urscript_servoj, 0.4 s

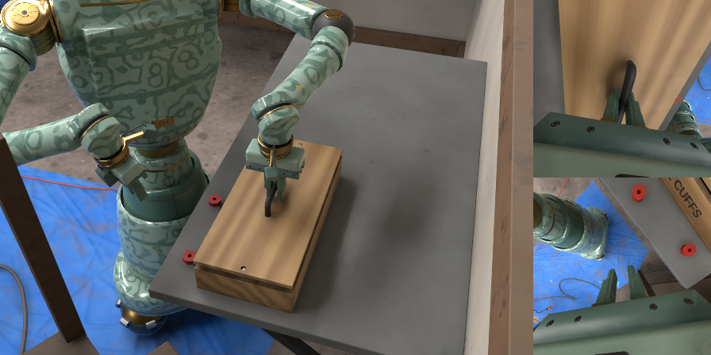R joints 68 40 -61 114 123 -118 -3, 418 -128 102, -10 24 -97, 93 36 0, 20. L joints 97 28 -95 84 122 -102 46, 545 139 103, 0 0 -100, -67 -74 0, 13. Torso joints 313. Base. Camera 1337 -216 952, -68 29 -68, 40 92 -1
servoj([1.1889, 0.6930, -1.0655, 1.9958, 2.1426, -2.0605, -0.0468]) # right
rq_move(208) # right
servoj([1.6988, 0.4831, -1.6610, 1.4599, 2.1243, -1.7762, 0.7969]) # left
rq_move(226) # left
set_torso([0.313])
set_base([0.000, 0.000, 0.0000])

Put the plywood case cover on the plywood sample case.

servoj([1.1883, 0.6937, -1.0654, 1.9971, 2.1422, -2.0601, -0.0465]) # right
servoj([1.6835, 0.4818, -1.6611, 1.4561, 2.1058, -1.7645, 0.7899]) # left
rq_move(255) # left
set_base([0.000, 0.000, 0.0001])
